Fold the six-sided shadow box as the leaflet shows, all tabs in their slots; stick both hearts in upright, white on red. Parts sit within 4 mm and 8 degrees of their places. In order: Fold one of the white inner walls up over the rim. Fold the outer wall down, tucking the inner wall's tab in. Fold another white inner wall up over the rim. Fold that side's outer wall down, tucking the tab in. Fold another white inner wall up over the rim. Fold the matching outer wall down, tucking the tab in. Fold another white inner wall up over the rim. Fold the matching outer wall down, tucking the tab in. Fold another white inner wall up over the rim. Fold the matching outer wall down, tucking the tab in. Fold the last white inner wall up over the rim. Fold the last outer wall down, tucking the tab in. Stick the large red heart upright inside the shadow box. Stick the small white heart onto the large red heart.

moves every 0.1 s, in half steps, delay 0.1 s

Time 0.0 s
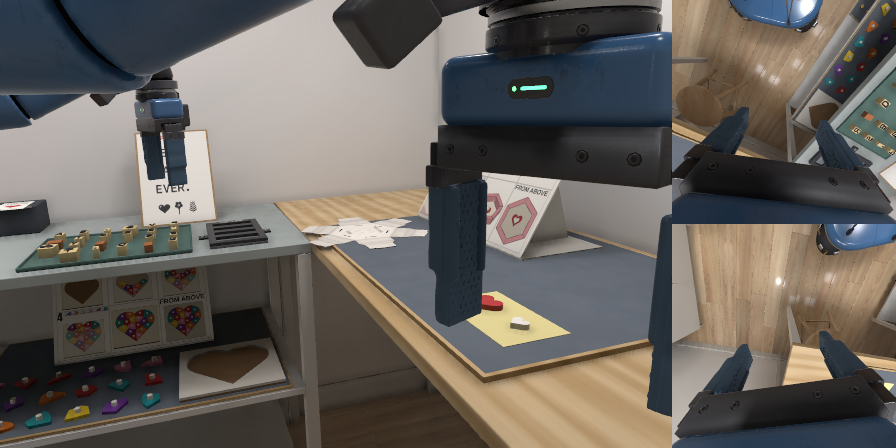C514 R524530300500600500439500580094e447487315 L428530457500600500439500580094e360497423

hold
B501500501
B504499503
B507498505
B511497508
B515496511
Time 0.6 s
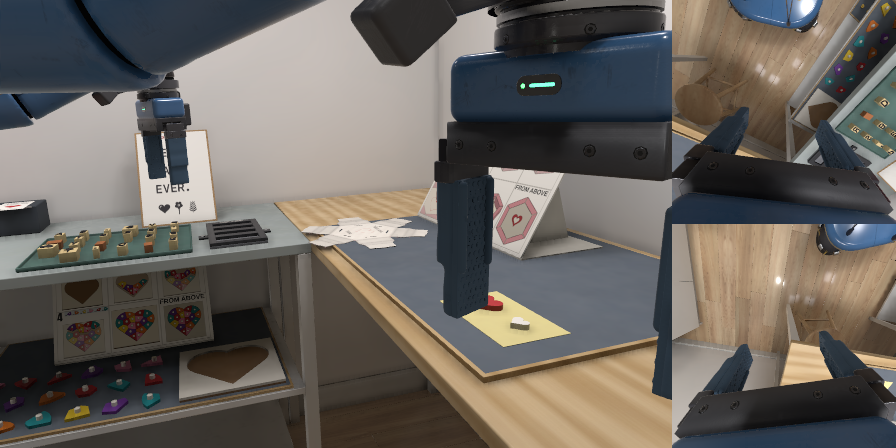C514 R527530304500600500438500579094e450487317 L429530459500600500438500579094e362497425

B519496513
B521495515
B524494518
B527494520
B530494521
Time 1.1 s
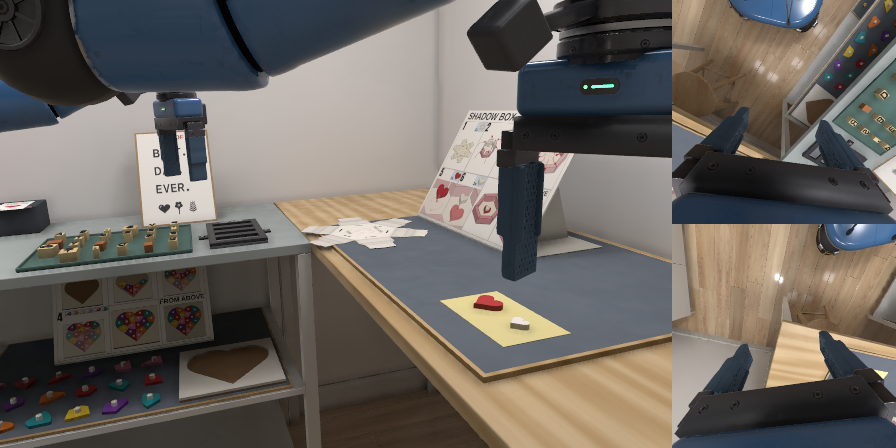C514 R542530321500600500433500575094e464487329 L434530469500600500433500575094e369497431

B531493523
B533492525
B535492526
R500500500 B536491526
B537491527
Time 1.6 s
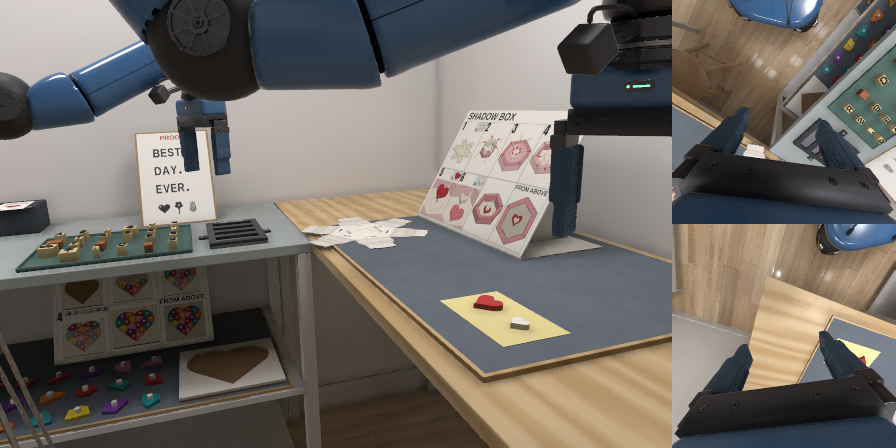C514 R559530345500600500427500569094e479487344 L440530484500600500427500569094e377497439

B538492527
B537492527
B536492527
B536492527
B535492525
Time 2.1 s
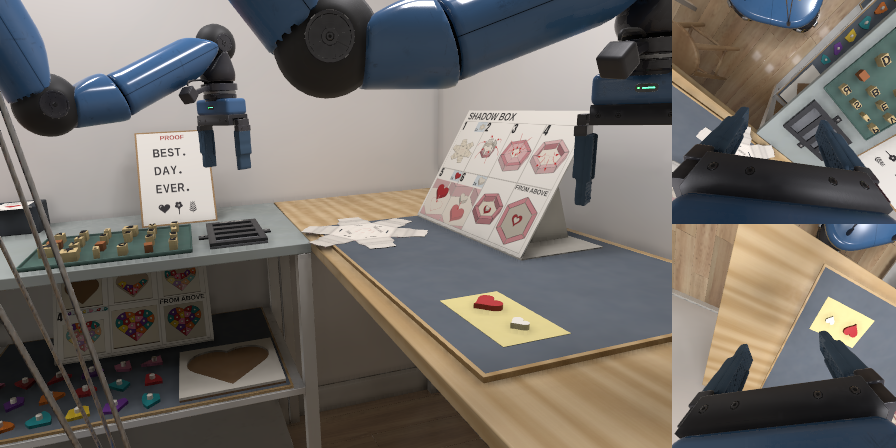C514 R580530380500600500420500560094e502487372 L445530504500600500420500560094e389497453

L498498499 B534492524
B532492523
B530493522
B527494520
B525494518
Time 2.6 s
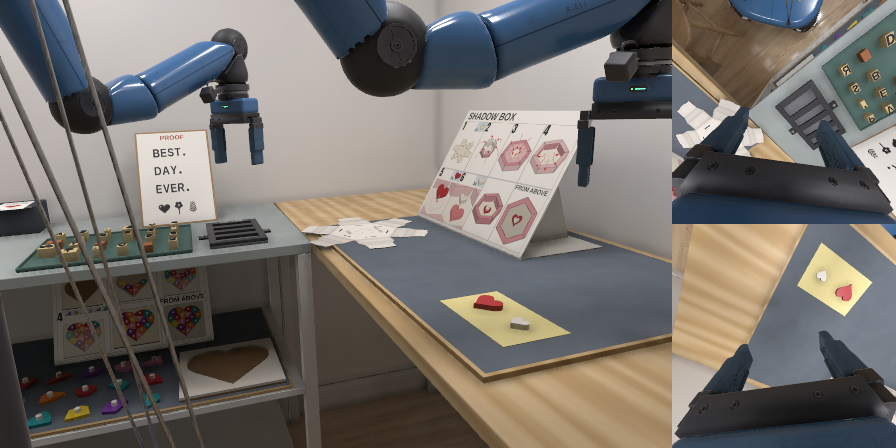C514 R593530407500600500415500553094e516487393 L448530519500600500415500553094e396497464

B522495516
B519496514
B515496511
B511497509
B508498506
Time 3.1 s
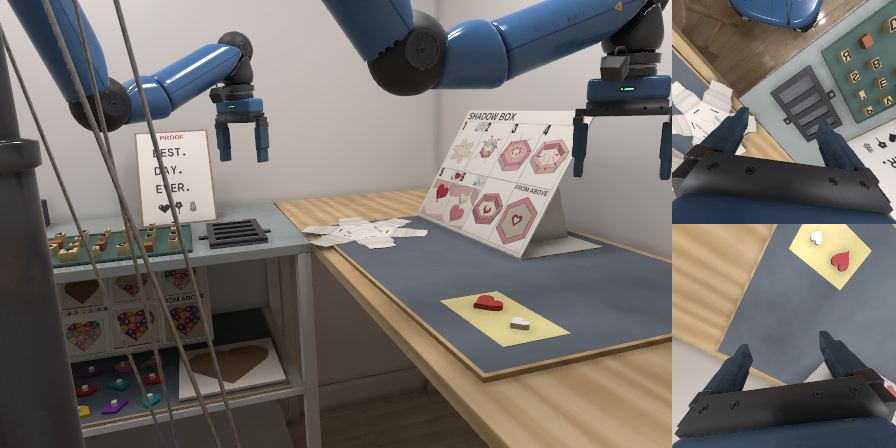C514 R599530424500600500412500548094e523487405 L449530528500600500412500548094e400497470

B505499503
hold
hold
hold
hold
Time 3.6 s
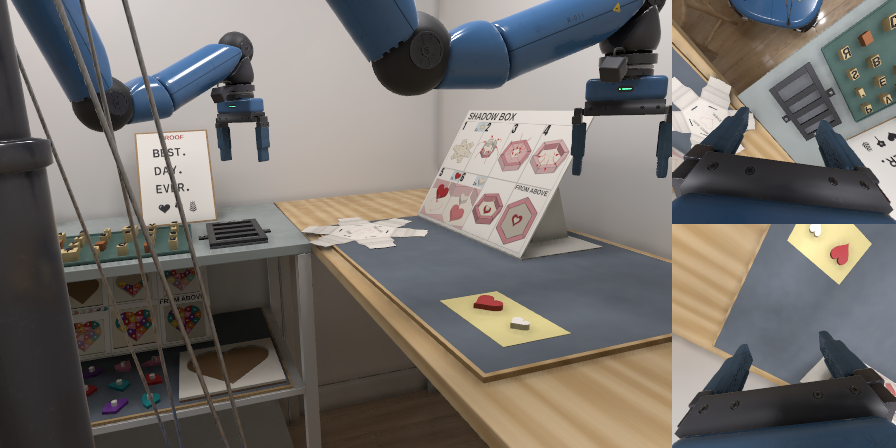C514 R600530425500600500412500548094e524487407 L448530529500600500412500548094e400497471

hold
hold
R500508500e500508500 L500508500e500508500
R500522500e500522500 L500522500e500522500
R498536499e500536500 L498538499e500536500
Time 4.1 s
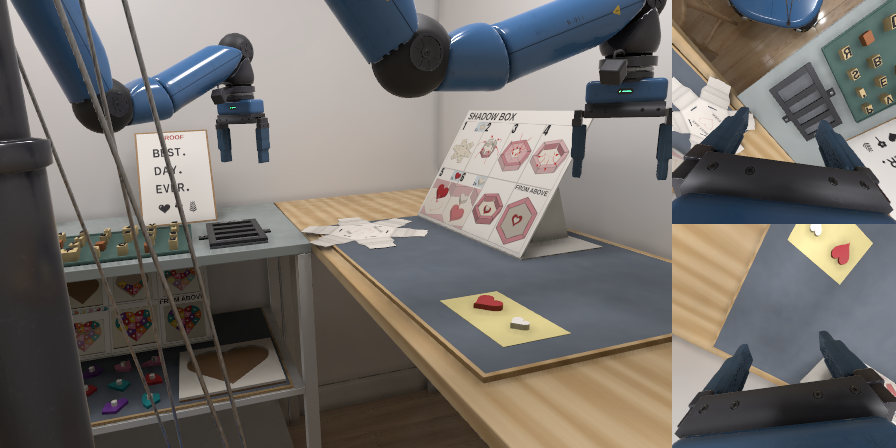C514 R600531425500600500412500548094e524488407 L449532529500600500412500548094e400497471

R500548500e498542499 L500548500e498542499
R500550500e498542499 L500550500e498542499
R500544500e500540500 L500544500e498540499
R500538500e500540500 L500538500e500540500
R500538500e500540500 L500538500e500540500
